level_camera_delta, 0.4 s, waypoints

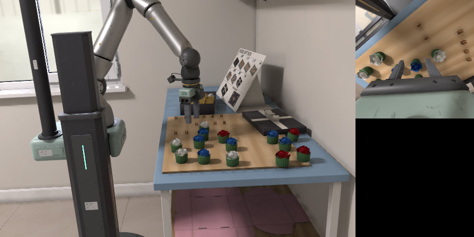R 35 381 1260, 0 100 1, 48 -1 88, 58. Camera 475, -2 29 96, 100 6 0

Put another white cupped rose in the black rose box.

R472507355499533500500
